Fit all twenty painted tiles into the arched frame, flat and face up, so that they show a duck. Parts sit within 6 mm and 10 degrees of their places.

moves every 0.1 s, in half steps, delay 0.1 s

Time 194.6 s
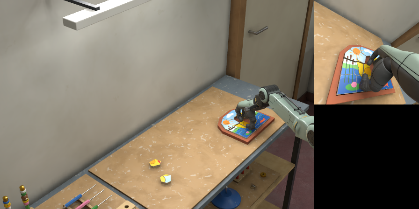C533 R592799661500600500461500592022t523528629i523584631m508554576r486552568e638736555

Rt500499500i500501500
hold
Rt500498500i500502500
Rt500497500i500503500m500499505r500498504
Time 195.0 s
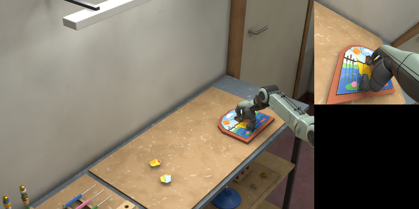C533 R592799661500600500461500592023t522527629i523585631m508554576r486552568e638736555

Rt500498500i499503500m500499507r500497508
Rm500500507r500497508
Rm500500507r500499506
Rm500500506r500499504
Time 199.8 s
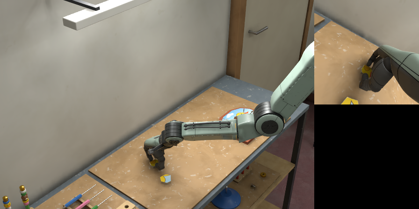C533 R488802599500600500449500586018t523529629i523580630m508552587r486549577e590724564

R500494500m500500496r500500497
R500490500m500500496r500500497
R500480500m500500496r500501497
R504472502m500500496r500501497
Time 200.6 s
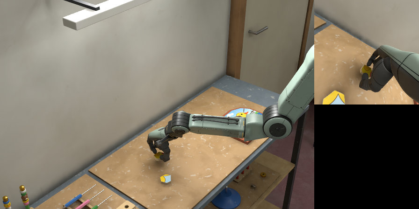C533 R494794603500600500439500580017t523530629i523580631m508552578r486550570e599728565

R581492553500462500500m500502499r500501498
R576496549500462500500
R573498549500464500500
R571498548500466500500
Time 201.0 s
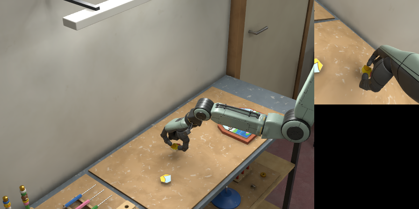C533 R512792614500600500419500559018t523530629i523580631m508554576r486551568e617733566

R569500546500466500500
R571500545500464500500
R572500547502464499500
R573500549502464499500
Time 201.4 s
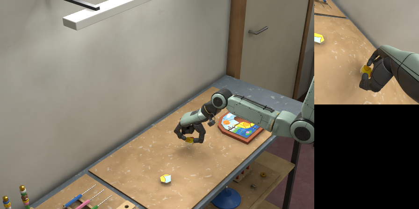C533 R528792624499600500406499535018t523530629i523580631m508554576r486551567e626735566

R576502549499464498500
R578500552499462498500
R581500556500460497500
R588502558500456497500
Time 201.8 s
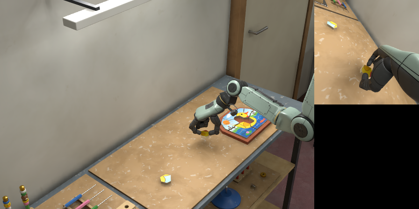C533 R545792635499600500400499508018t523530629i523580631m508554576r486551567e628735569

R595502562500452497500
R599502565500452497500
R600500566500452497500
R599502567499452496500
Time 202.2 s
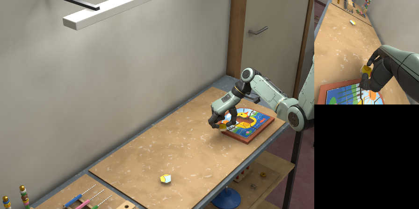C533 R566792649498600501404499472018t523530629i523580631m508554576r486551567e627733580

R598502566499450496500
R597504564499452496500
R591506560499454496500
R573506549499464496500
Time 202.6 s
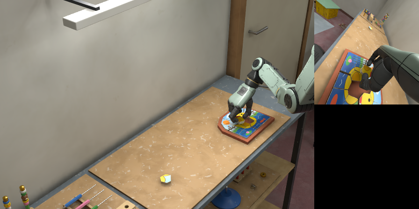C533 R588793663498600501420499440018t523530629i523580631m508554576r486551567e628727599

R553508534499474496500
R526506516499486496500
hold
hold
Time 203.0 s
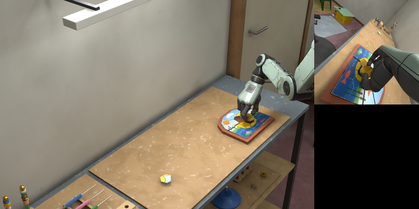C533 R597794669499600500431499428018t523530629i523580631m508554576r486551567e629720612

R500500500
hold
R500506500
R499510498
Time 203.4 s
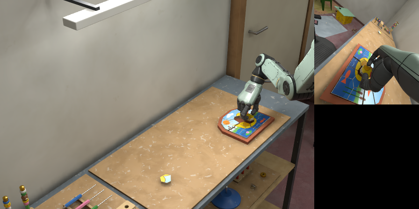C533 R597794669500600500431500428018t523530629i523580631m508554576r486551567e628720612

R499512498
R499514498
R500514500
R500512500
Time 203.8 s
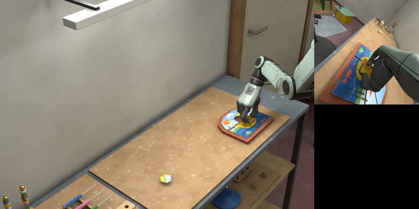C533 R597798669500600500431500428018t523530629i523580631m508554576r486551567e628720612

R503508500
R504506499
R504502499
Rt499504498i501494498
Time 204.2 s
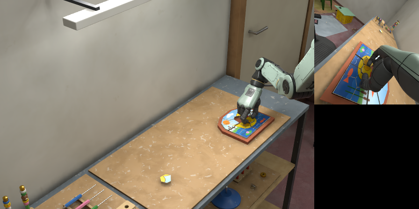C533 R598799669500600500431500428018t523530629i523580631m508554576r486551567e628720613

Rt500501499i501498499
Rt500499500i500501500
hold
Rt500498500i499501500
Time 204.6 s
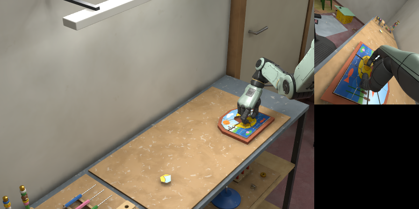C533 R598799669500600500431500428018t523530629i523580631m508554576r486551567e628720613

Rt500497500i499504500m500499504r500499504
Rt500498500m500498508r500499506
Rm500498509r500499506
Rm500500507r500499506
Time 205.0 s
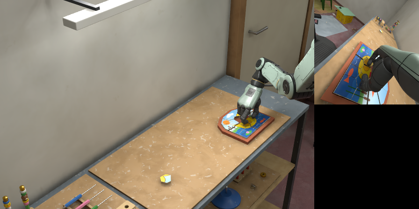C533 R598799669500600500431500428022t522527629i522584631m508552582r486550572e628720613

Rr500498504
Ri500501499
hold
Rr500500501
R500498500m500500501r500500502
R500488500i500499500m500500502
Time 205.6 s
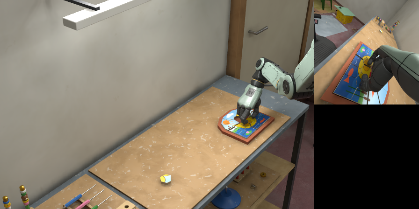C533 R598799669500600500431500428023t522527629i522585630m508553587r486548577e628720613

R498476497t500498499i500502500r500500502
R482470481500504500500t500497499i500504500
R460470464500510500500
R434478441500514500500m500500501
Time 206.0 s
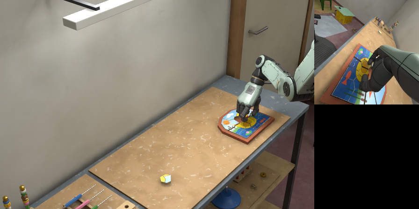C533 R596795667500600500430500429025t522526628i522587630m508553589r486548579e628722609

R417486424500518500500
R410494417500520500500
R408496415498520501500
R408498415498518501500
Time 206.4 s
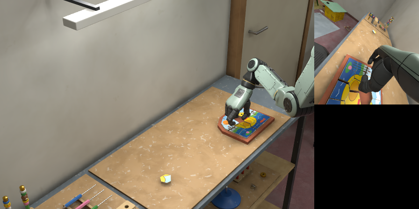C533 R580791652501600501421501438028t522524628i522589630m508553590r486548580e626729593

R410500417500518503500
R408500415500520503500
R408500415500520503500
R408500418500520503500
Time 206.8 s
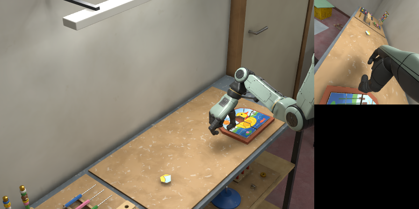C533 R560791634501600500413501450028t522524628i522589630m508553590r486548580e625733579

R408500418500520503500
R408500415500520503500
R408502415500520503500
R410502417500520503500
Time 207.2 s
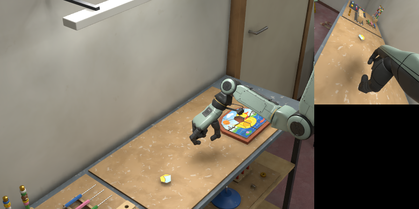C533 R540791616502600501407502464028t522524628i522589630m508553590r486548580e625734570

R410502417498518504500
R407502416498518504500
R408504418500520503500
R411506419500520503500
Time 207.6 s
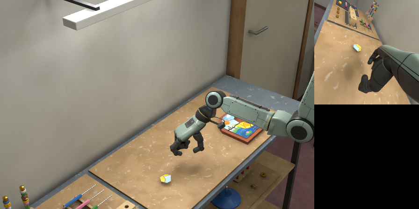C533 R520791598501600500403501477028t522524628i522589630m508553590r486548580e622734567

R415508421501518504500
R431512436500514503500
R452514456500510503500
R475510478
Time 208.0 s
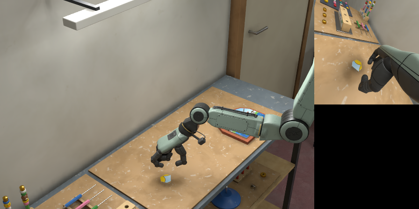C533 R502793582501600500400501490028t522524628i522589630m508553590r486548580e614733565

R493504493
hold
hold
R502510486
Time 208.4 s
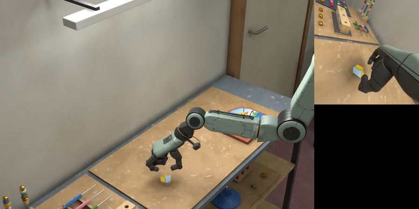C533 R499794579500600500400500493028t522524628i522589630m508553590r486548580e612732565

R502520472
R503524473
R501522484
R501522494
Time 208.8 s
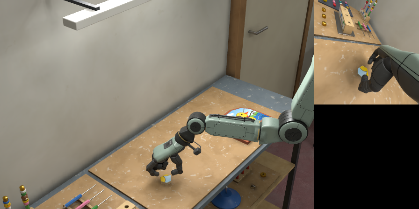C533 R499798575500600500400500493028t522524628i522589630m508553590r486548580e613733564

R502520499t500501500i500499500
R500512500t500505500i500495500
R500506500
Ri500495500
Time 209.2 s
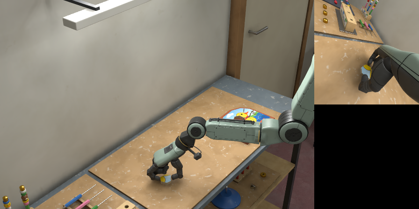C533 R499802574500600500400500493026t523526628i522588630m508553590r486548580e613733564

Rt500502500i501495500
Rt500500501i500499500
Rt500499500i500499500m500500499
Rt500502499i500497499m500500496r500500497
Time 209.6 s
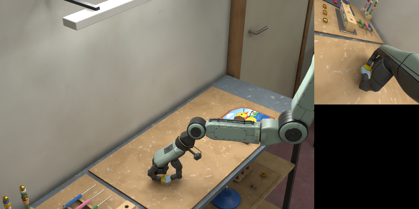C533 R499802574500600500400500493021t523528629i523583631m508553590r486548580e612733564

Rt500504498i501495498r500500496
Rt500506498i501494498m500500496
R500494500i501493498m500500496r500500497
R500488500m500500496r500500497
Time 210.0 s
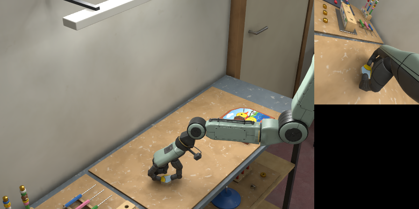C533 R499802574500600500400500493021t523528629i523583631m508553585r486548576e613733564

R500480500m500500496r500500497
R502472503500502500500m500500496r500501497
R515468518500514500500m500500496r500501497
R535470539502528499500
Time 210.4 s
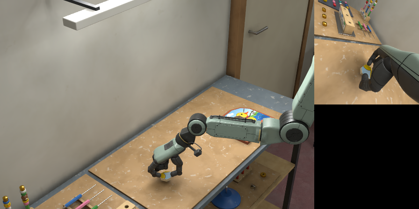C533 R500797575499600500400499495021t523529629i523583631m508553580r486549572e613733564

R558476565500546500500m500501497r500501497
R574484585500558500500
R581492590499564498500
R579496591500566497500r500502498
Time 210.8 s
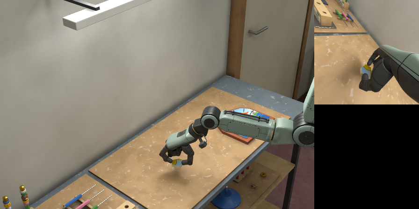C533 R513792590499600499405500531021t523529629i523583631m508554576r486550569e625735562

R579498591502566499500
R579500591502564499500
R580500593503564498500
R580500593503566498500
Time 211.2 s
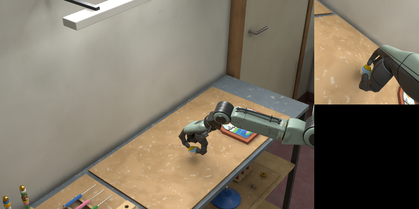C533 R531792610499600499431500573021t523529629i523583631m508554576r486552567e635736559

R580502593502566499500
R580502593500566497500
R581500590502566496500
R579500591502564496500
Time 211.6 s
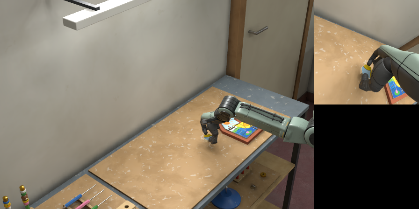C533 R549792630499600499475501597021t523529629i523583631m508554576r486552567e636736559

R580502593503564498500
R580502593502566499500
R580502593500566497500
R580502593500566497500
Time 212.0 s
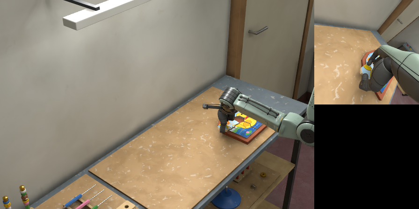C533 R567792650498600499524501597021t523529629i523583631m508554576r486552567e631735563

R578504590500564497500
R573506586502560496500
R558508569502548496500
R541510547500534497500
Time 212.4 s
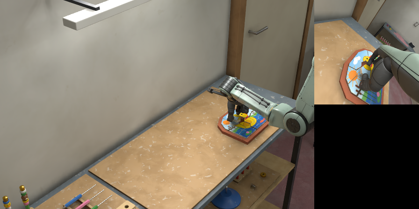C533 R583793669499600500565501576021t523529629i523583631m508554576r486552567e623733575

R522506524500518497500
hold
hold
R500500500
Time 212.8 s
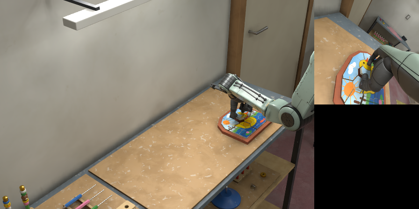C533 R587794673500600500573500568021t523529629i523583631m508554576r486552567e620732581

R500502500
R500506500
R499510498500502500500
R499512498
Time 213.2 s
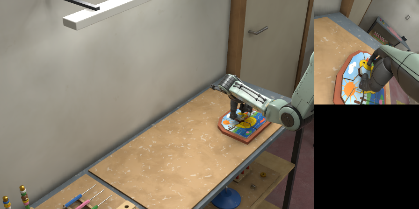C533 R587795673501600500573500568021t523529629i523583631m508554576r486552567e620732581

R500514500
R500514500
R500512500
R500508500
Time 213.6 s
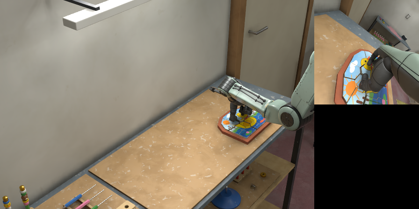C533 R587798673501600500574500568021t523529629i523583631m508554576r486552567e619732581

R500506500
hold
Rt500504499i501494498
Rt500501500i500498500
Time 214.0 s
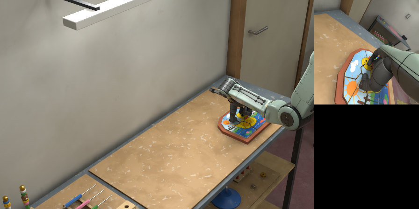C533 R587799673500600500574500568021t523529629i523583631m508554576r486552567e619732581

Rt500499500i500501500
hold
Rt500499500i500502500
Rt500498500i500502500
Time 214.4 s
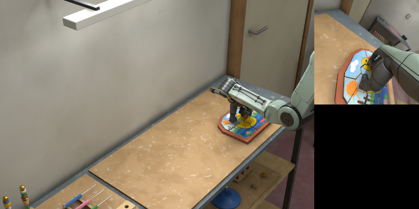C533 R587799673500600500574500568022t522528629i523584631m508554576r486552567e619732581

Rt500497500i500503500
Rt500498500i499503500
Ri499503500
hold
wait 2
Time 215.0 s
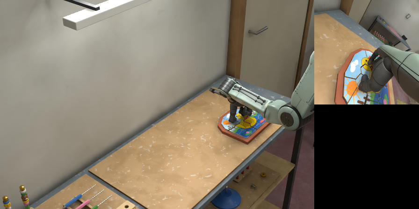C533 R587799673500600500574500568027t522525629i522588631m508554576r486552567e619732581

R500488500
R503474498t500498500i500502500
R513468484t499495504i499505504m500499506r500498505
R525468466t495492510i498508509m500500507r500496508
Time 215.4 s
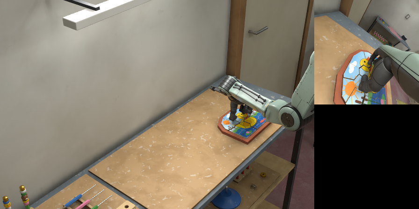C533 R588796672500600500574500568028t522524629i522589631m508554576r486552567e620732581

R537458445t496491514i498507513m500500507r500497509
R546448431t499491514i499505514m500500507r500499507
R554442423t502492510i500509510m500499506r500500505
R555440422t503489505i500511505
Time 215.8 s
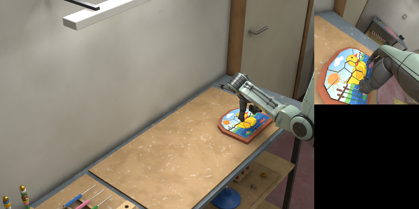C533 R596785660500600501573499568045t519512645i520599647m508553586r486548577e628735570

R554442423t503491502i500510501m500500502
R550446425t502493500
R541456440
R531468456497500500500t497499500
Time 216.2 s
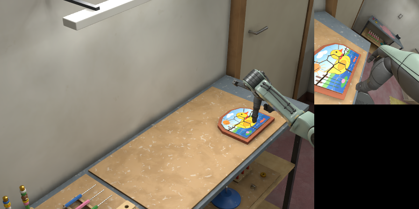C533 R608773643500600501573499568060t522502649i520610650m508553589r486548579e640736555

R517484478
R505496494
hold
R498500501
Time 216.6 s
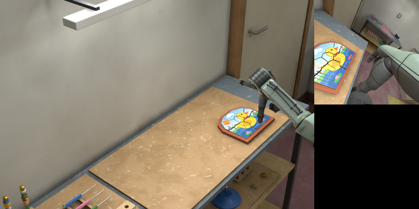C533 R611770639500600500573500568061t519502649i520611650m508553589r486548579e644735550

hold
hold
hold
hold
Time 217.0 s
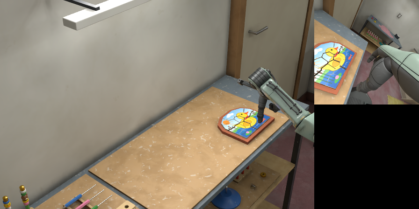C533 R611770639500600500573500568061t519502649i520611650m508553589r486548579e643735551

hold
hold
hold
hold
